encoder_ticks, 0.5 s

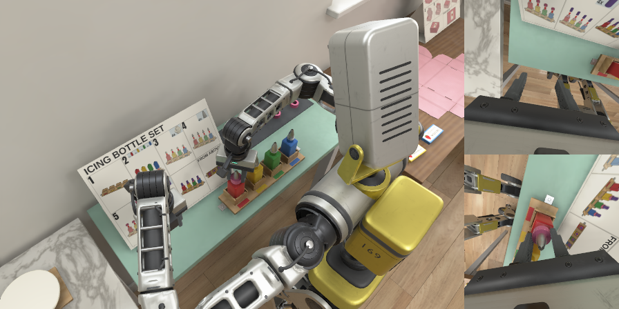R joints 96 -3 -90 91 -84 90 153, 345 99 124, 0 0 -100, 85 52 0, 34. L joints 113 86 -93 121 101 -106 34, 320 370 193, 1 0 -100, -5 -100 0, 57. Torso joints 410. Base. Camera -37 497 947, 43 -43 -79, -70 -71 0
3135,2018,1024,3088,1087,3070,3784,34,3332,3032,991,3430,3201,844,2432,57,410,0,0,2048

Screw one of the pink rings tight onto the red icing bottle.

3135,2018,1022,3088,1087,3068,3813,44,3332,3032,991,3430,3202,844,2432,57,410,0,0,2048
